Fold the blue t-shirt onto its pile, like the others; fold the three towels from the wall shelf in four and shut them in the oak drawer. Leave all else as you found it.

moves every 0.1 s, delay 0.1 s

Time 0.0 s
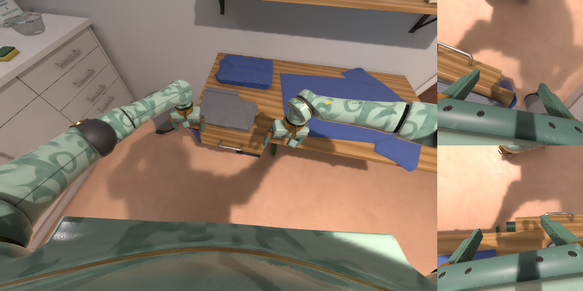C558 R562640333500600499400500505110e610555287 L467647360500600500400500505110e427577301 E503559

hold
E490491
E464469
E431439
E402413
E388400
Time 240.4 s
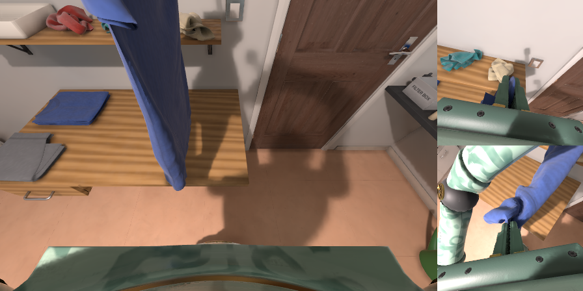C554 R469497306463585537570499572004e555479285 L468496399500545589600500500007e427507304 E500554

hold
hold
hold
hold
hold
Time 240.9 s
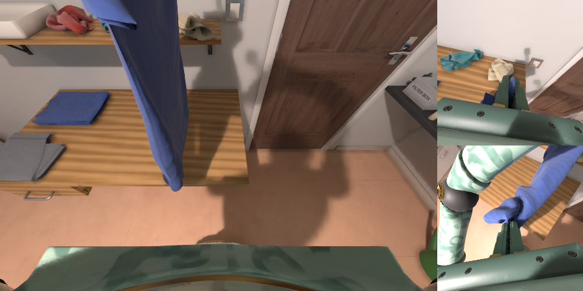C554 R469497306463585537570499572004e555479285 L468496399500545589600500500007e427507304 E500554

hold
hold
hold
hold
hold
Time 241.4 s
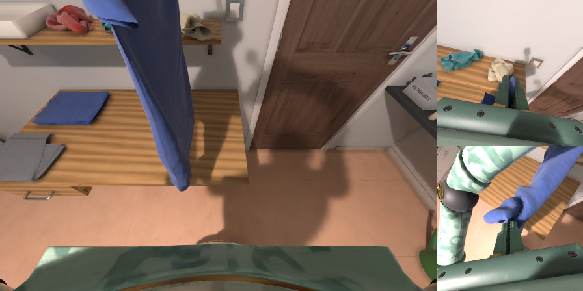C554 R469497306463585537570499572004e555479284 L468496399500545589600500500007e427507304 E500554

hold
hold
hold
hold
hold
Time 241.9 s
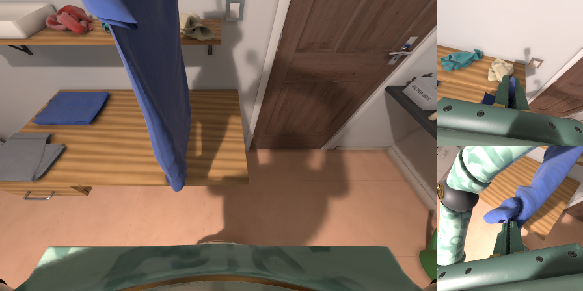C554 R469497306463585537570499572004e555479284 L468496399500545589600500500007e427507304 E500554

hold
hold
hold
hold
hold
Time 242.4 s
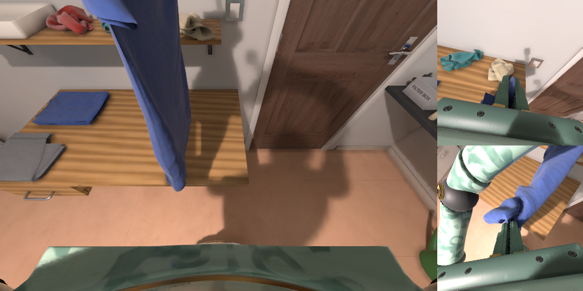C554 R469497306463585537570499572004e555479284 L468496399500545589600500500007e427507304 E500554

hold
hold
hold
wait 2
B501504500
B501510500
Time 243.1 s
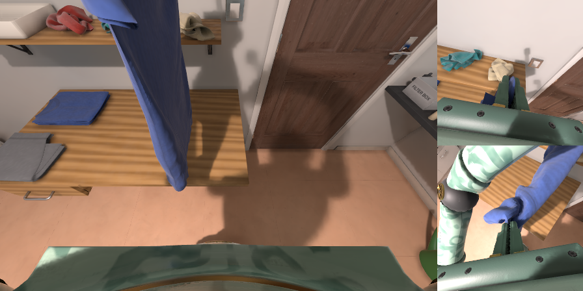C554 R469497306463585537570499572004e555479284 L468496399500545589600500500007e427507304 E500554

B502517500
B503523500
B504529500
B505536500
B506541499
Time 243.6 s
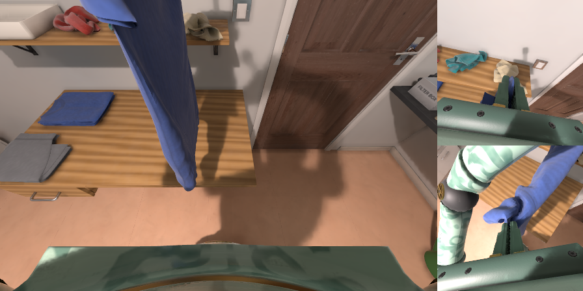C554 R469497306463585537570499572004e555479285 L468496399500545589600500500007e426507304 E500554

B507545499
B507549500
B507553500
B508556499
B508558499
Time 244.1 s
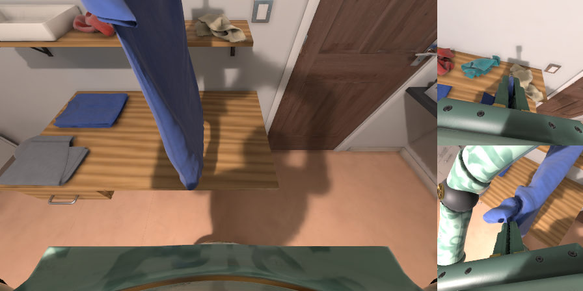C554 R469497306463585537570499572004e555479284 L468496399500545589600500500007e426507304 E500554

B508560500
B508560500
B509561500
B509560499
B508558499
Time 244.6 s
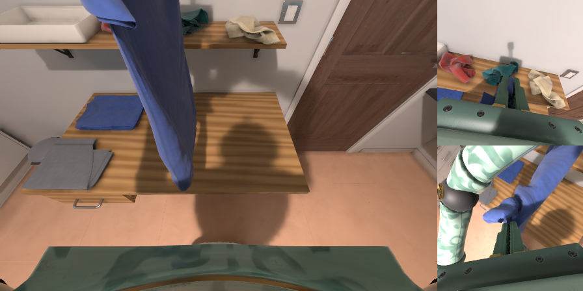C554 R469497306463585537570499572004e555479285 L468496399500545589600500500007e427507304 E500554

B508556500
B507552500
B507549500
B506545499
B506540499
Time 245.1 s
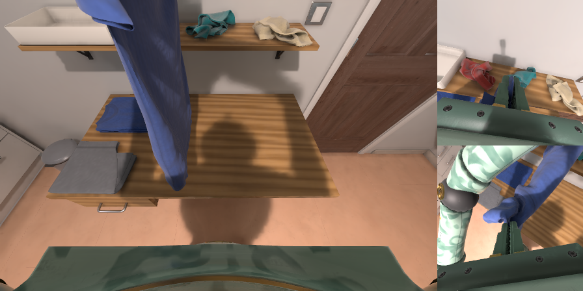C554 R469497306463585537570499572004e556479285 L468496399500545589600500500007e427507304 E500554

B505535500
B504529500
B503522500
B502516500
B501510500
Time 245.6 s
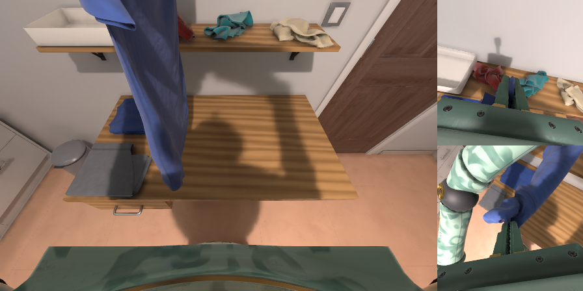C554 R469497306463585537570499572004e556479284 L469496399500545589600500500007e427507304 E500554

hold
hold
hold
hold
hold
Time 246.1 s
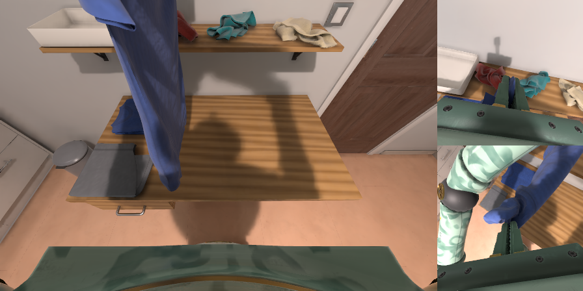C554 R469497306463585537570499572004e555479285 L469496399500545589600500500007e426507304 E500554

hold
hold
hold
hold
hold
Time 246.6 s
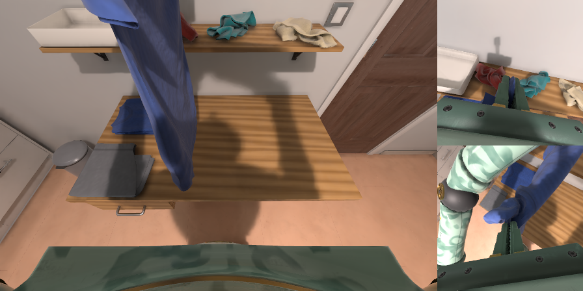C554 R469497306463585537570499572004e555479285 L469496399500545589600500500007e427507304 E500554

hold
hold
hold
hold
hold
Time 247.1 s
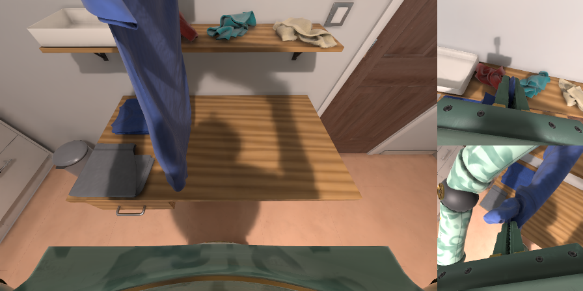C554 R469497306463585537570499572004e555479285 L468496399500545589600500500007e427507304 E500554

hold
hold
hold
hold
hold
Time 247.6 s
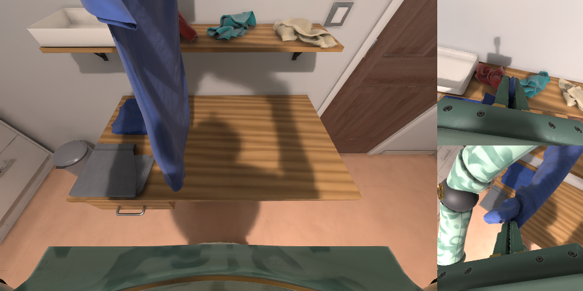C554 R469497306463585537570499572004e555479285 L468496399500545589600500500007e427507304 E500554

hold
hold
hold
hold
hold
